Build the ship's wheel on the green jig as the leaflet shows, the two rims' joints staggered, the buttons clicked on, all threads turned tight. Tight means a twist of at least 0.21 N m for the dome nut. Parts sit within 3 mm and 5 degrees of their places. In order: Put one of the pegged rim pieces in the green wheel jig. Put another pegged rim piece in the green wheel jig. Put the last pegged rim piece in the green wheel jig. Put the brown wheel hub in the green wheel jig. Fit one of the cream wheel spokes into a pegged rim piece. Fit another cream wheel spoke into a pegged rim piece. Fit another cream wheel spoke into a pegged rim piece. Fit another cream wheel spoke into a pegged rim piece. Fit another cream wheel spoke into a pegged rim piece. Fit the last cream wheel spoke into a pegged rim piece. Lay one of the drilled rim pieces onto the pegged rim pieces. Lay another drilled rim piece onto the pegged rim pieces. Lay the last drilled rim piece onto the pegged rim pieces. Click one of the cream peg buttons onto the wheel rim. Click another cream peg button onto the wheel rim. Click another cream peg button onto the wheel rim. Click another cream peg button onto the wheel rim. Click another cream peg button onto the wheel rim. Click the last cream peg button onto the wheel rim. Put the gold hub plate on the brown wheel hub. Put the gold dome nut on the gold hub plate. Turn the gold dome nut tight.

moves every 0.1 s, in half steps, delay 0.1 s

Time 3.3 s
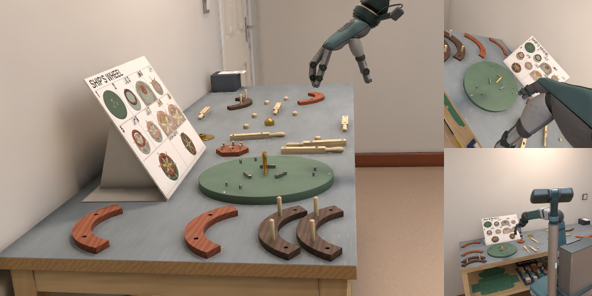C515 R563554589500600501400500499096t515488623i521606624m504606625e679485592

hold
R500496500
R500484500e500484500
R500470500e500468500
R500456500e500458500
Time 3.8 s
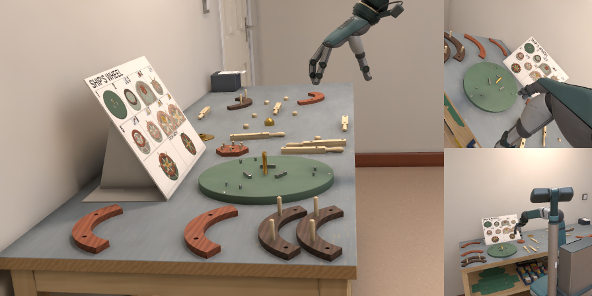C515 R563552589500600501400500499096t515488623i521606624m504606625e679484592

R500448500e502458500
R500450500e502458500
R500458500e500458500
R500458500e500458500
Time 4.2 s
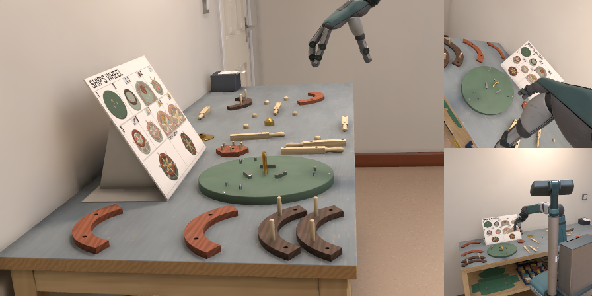C515 R563541589500600501400500499096t515488623i521606624m504606625e679475592

R500458500e500458500
R500456500e500458500
R500458502e500458500
R500460502e500458500
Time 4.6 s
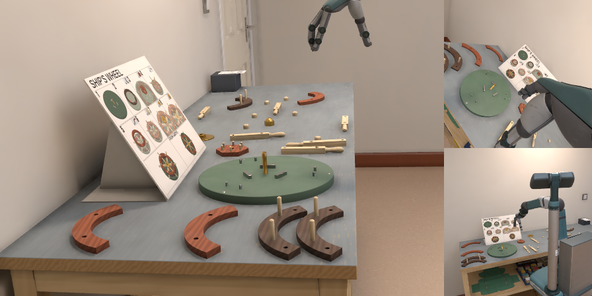C515 R563532589500600501400500499096t515488623i521606624m504606625e679466592

R500460500e500458500
R500466500e498458500
R500480500e496466501
hold
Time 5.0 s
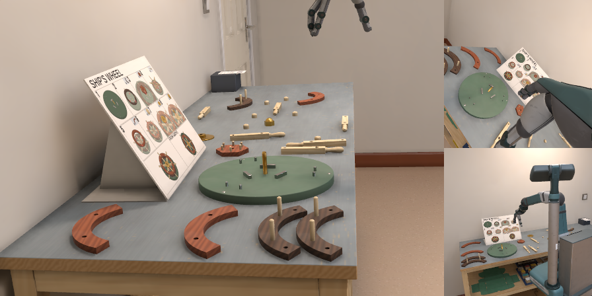C515 R563525589500600501400500499096t515488623i521606624m504606625e679457592

R500500500
hold
hold
hold
hold
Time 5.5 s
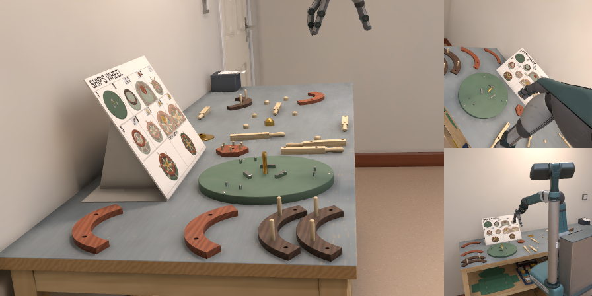C515 R563524589500600501400500499096t515488623i522605624m504606625e679455592

Ri501500500
Ri502500500m501500500
Rm502500500
Rm502500500
hold
Ri501500500
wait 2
R507516527514484488500t500510501i500486501m500489500
R516532554527468477500t500511501i500485501m500488500
R517540566532460471500t500514501i500487500m500488500
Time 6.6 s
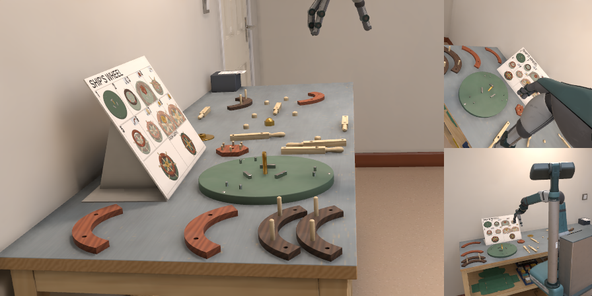C515 R564526591503600505400503495096t515490624i524602625m506604625e678455592

R520540569530456470500t500512500i500489500m500488500
R522540571525456469500t500512500i500488500m500488500
R521542573521454468500t500512500i500494500m500488500
R521544575518452466500t500504500i500495500m500495500
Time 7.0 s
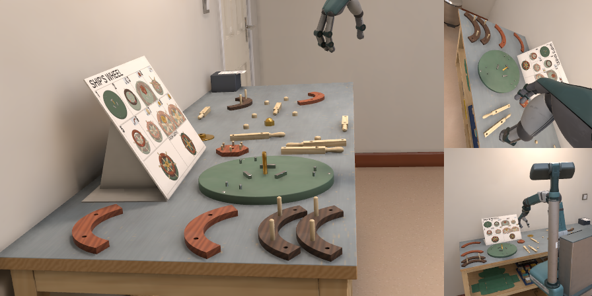C515 R568534606519594529409528469064t515506624i524584626m506587625e669457594

R524544577514450467500t500504500i500497500m500495500
R524542577511450468500t500503500
R524542577505450470500t500502500m500498500
R524544579500450469500t500510499i500494499m500494499
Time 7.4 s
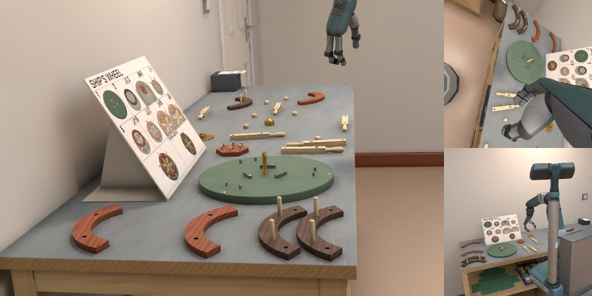C515 R573543622526584547435551444051t515513624i524579626m506580625e660460598

R526544580496448468500t500503500i500498500m500498500
R526544580493448471500t500499500i500501500m501500500
R526542580487448472500t500496500m500502500
R526542580483450473500
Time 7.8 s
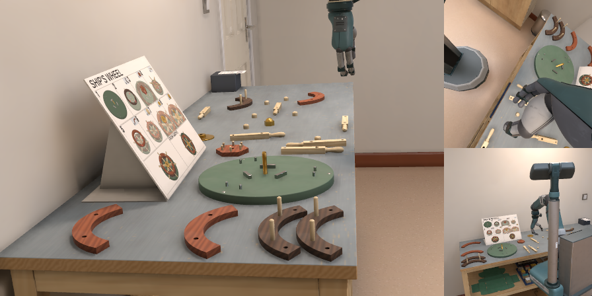C515 R579552639525580555472560425044t515518624i524576625m506577625e650465606

R526542580478450477500
R526542580474452478500
R524542579468452481500
R522542579465454484500
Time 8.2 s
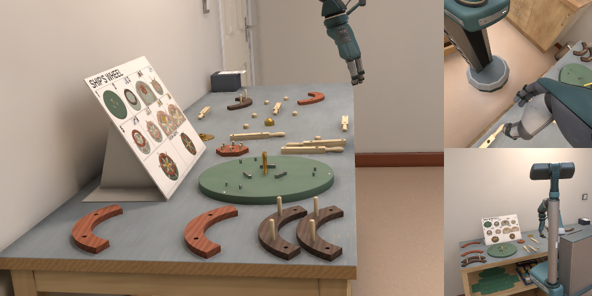C515 R585561657520584550512549413048t515515624i524578625m506578625e641474617

R522542579462456489500
R524542580459458492500
R524542579457462494500
R520538571458466498500
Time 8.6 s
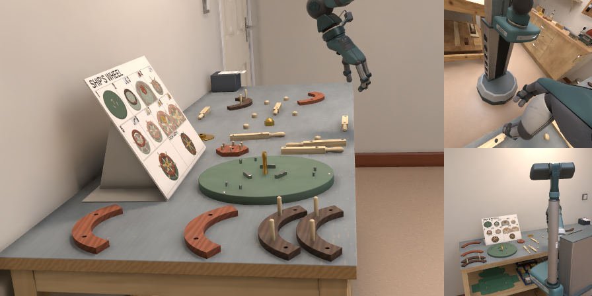C515 R590570674515594530544521413048t515515624i524578625m506578625e635487632

R515532558465472501500
R508518531480484503500
R500506508494494501500
hold
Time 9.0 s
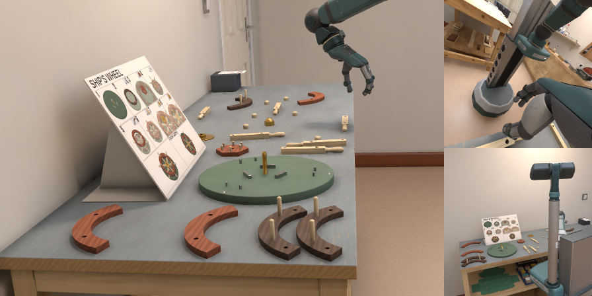C515 R594577686511599508561500421048t515515624i524578625m506578625e632503644

hold
hold
R500500498
B500500502
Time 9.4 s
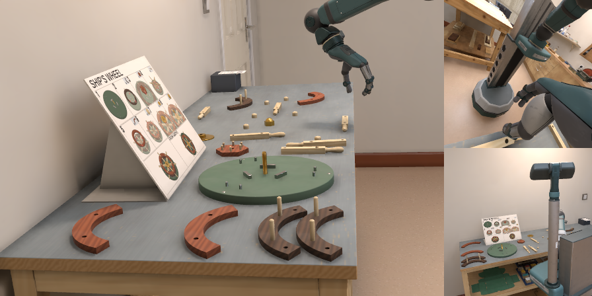C515 R594577686511599508561500421048t515515624i524578625m506578625e632503644

B500500508
B500500516
B500500526
R500500498 B500500534
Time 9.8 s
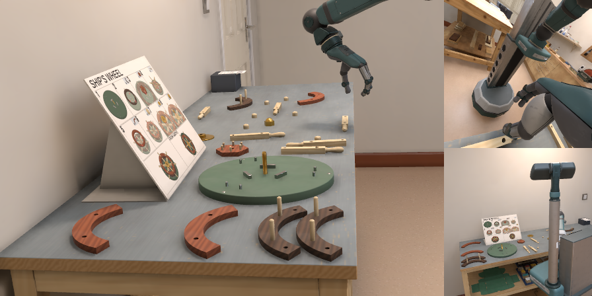C515 R592577683511599509563500422048t515515624i524578625m506578625e631503642

B500500543
B500500550
R500498498 B500500557
B500500562
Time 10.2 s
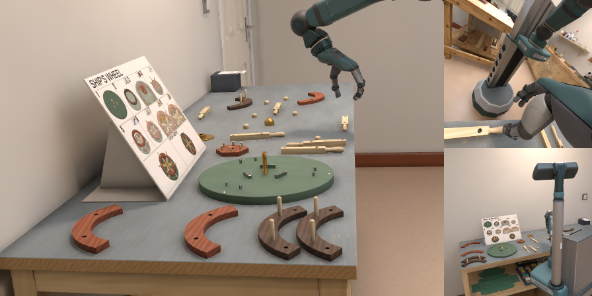C515 R581577669509599510572500430048t515515624i524578625m506578625e625503633

R500500498 B500500568
B500500573
R500500498 B500500578
B500500581
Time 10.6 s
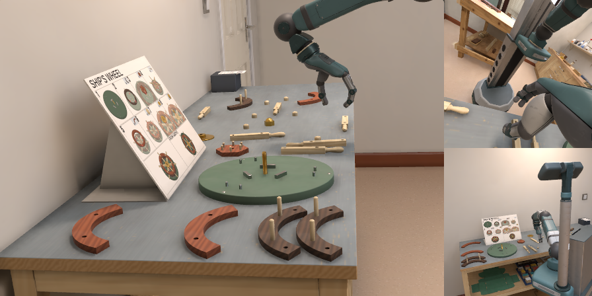C515 R569577643507599512584500446048t515515624i524578625m506578625e619503616

B500500583
B500500585
B500500585
B500500584
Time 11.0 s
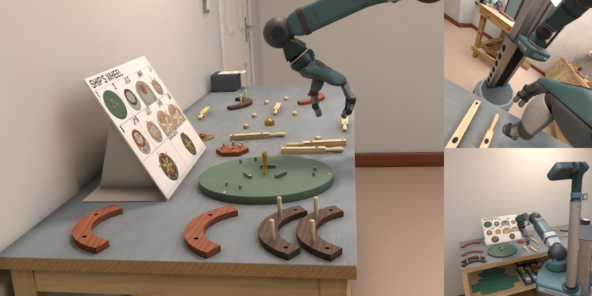C515 R560577609504599513595500468048t515515624i524578625m506578625e615503595

R500500500 B500500582
B500500581
B500500577
B500500573
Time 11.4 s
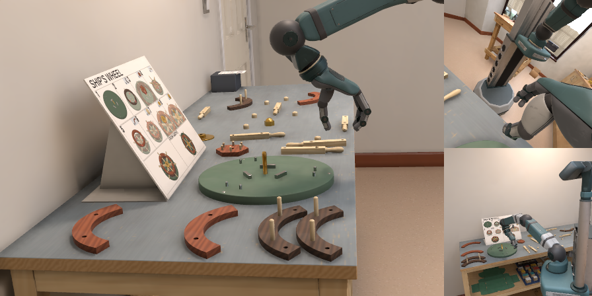C515 R561577573501599514600500492048t515515624i524578625m506578625e617503573

B500500568
B500500563
B500500555
R499500502 B500500548
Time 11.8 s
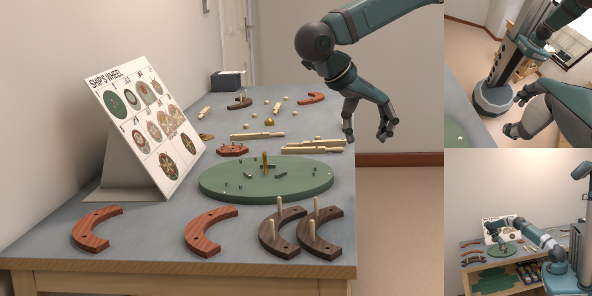C515 R568577545498599514599500512048t515515624i524578625m506578625e623503556

B500500541
B500500533
B500500524
R499500502 B500500515
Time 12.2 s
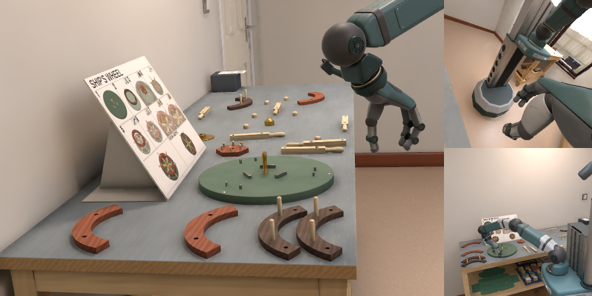C515 R574577528496599513597500524048t515515624i524578625m506578625e628503546

R499500504
B505500502
B513500500
B524500499
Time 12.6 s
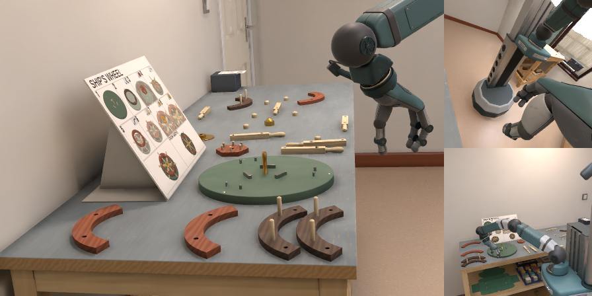C515 R576577525496599513596500527048t515515624i524578625m506578625e629503544

B535500499
B544500499
B552500500
B559500500
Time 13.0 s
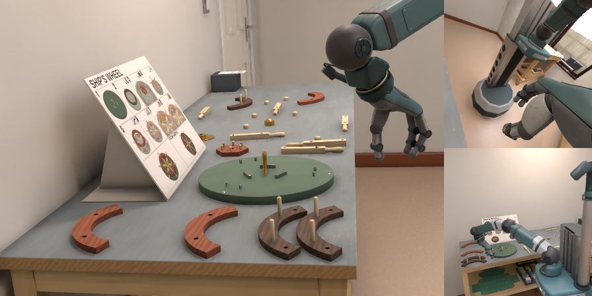C515 R571577512496599513596500527048t515515624i524578625m506578625e624503531

B564500500
B568500499
B569500499
B569500499
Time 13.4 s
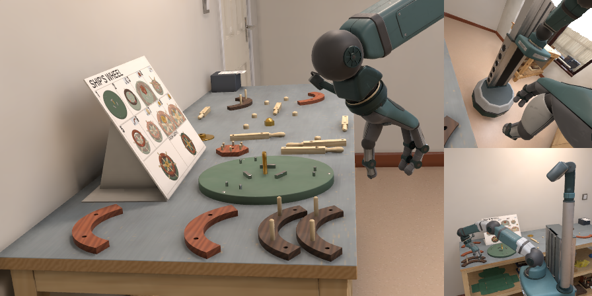C515 R560577484496599513596500527048t515515624i524578625m506578625e612503500

B568500500
B565500500
B560500500
B553500499
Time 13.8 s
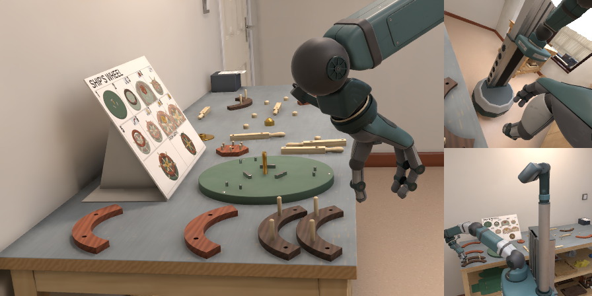C515 R551577461496599513596500527048t515515624i524578625m506578625e604503480

B545500500
B536500500
B526500500
B516500500
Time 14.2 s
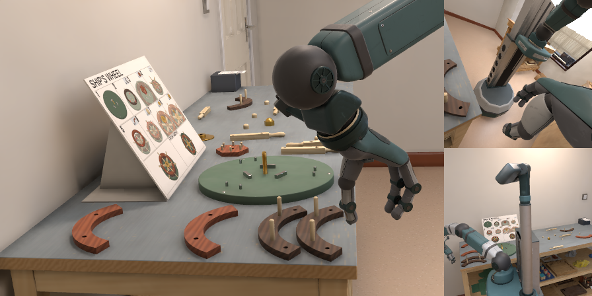C515 R543577442496599513596500527048t515515624i524578625m506578625e597503462

B506500498
B500500488
B499500472
R497500503 B500500454
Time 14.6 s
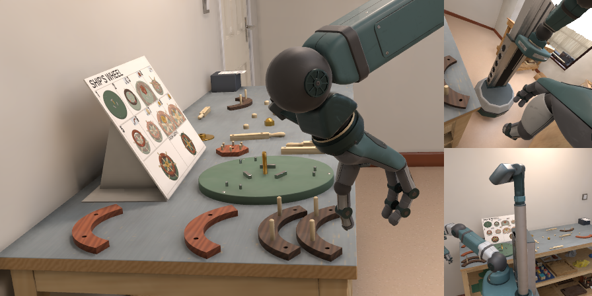C515 R541577440496599513597500526048t515515624i524578625m506578625e595503459

R497500503 B500500441
B500500434
B500500431
B500500434
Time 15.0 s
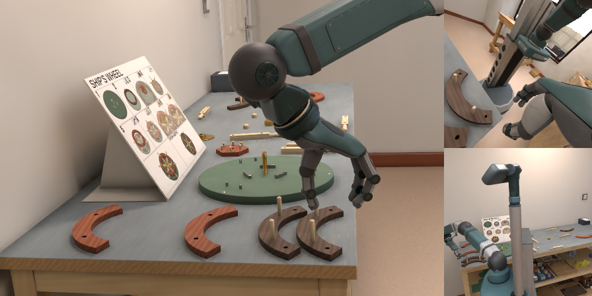C515 R532577462499599514600500510048t515515624i524578625m506578625e588503472

B500500442
B500500456
B500500472
B500500488
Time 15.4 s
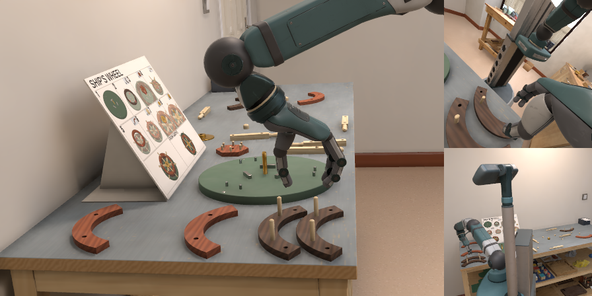C515 R527577486501599513600500493048t515515624i524578625m506578625e583503486

R501500496
hold
hold
hold
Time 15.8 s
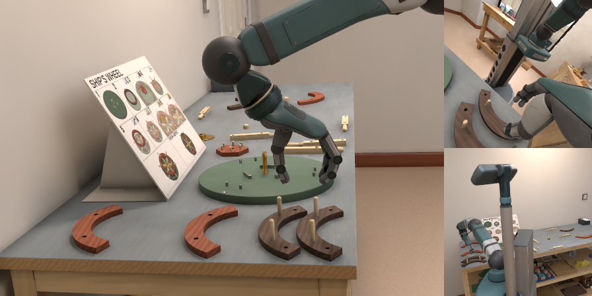C515 R526577489501599514600500491048t515515624i524578625m506578625e583503488

R500504500
R500528498
R500554498
R500558498
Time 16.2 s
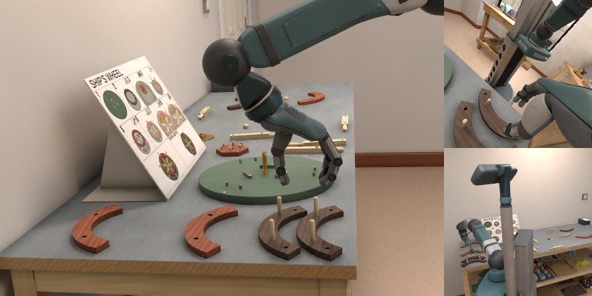C515 R526579489501599514600500491048t515515624i524578625m506578625e583504488

R500544498
R500528498
R500518500
R500512500
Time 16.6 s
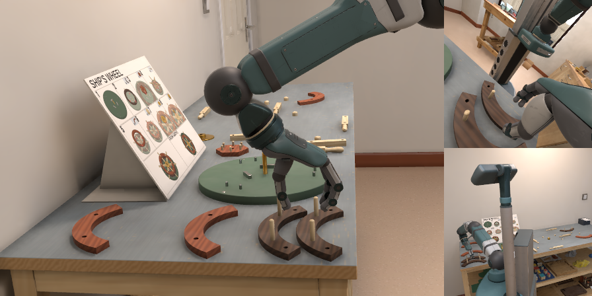C515 R526589488501599514600500491048t515515624i524578625m506578625e581509487

R500506500
R500502500
hold
hold
R500516500
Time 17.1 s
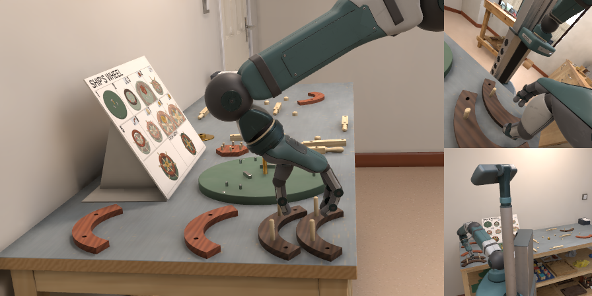C515 R526591488501599514600500491048t515515624i524578625m506578625e580509487

R500532502
R500540502
R502536500
R502522500
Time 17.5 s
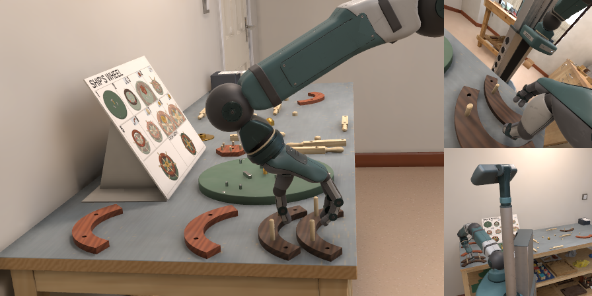C515 R526596488501599514600500491048t515515624i524578625m506578625e579512487

R500508500
hold
hold
hold
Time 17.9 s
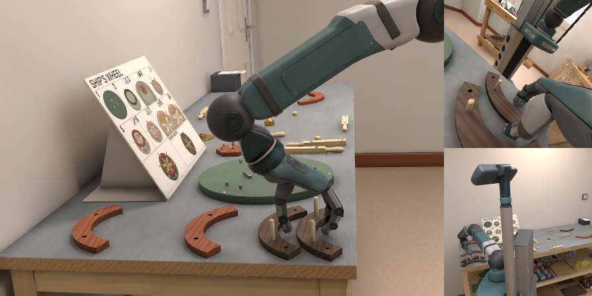C515 R526599488501599514600500491048t515515624i524578625m506578625e579514487

R500502500
R498506499
R498508499
R500506500
R500506502
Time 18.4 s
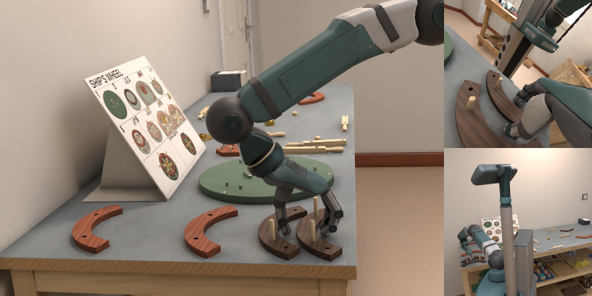C515 R526601488501599514600500491048t515515624i524578625m506578625e579515487

R500506500
R500508500
R500512500m501501501
R500500500
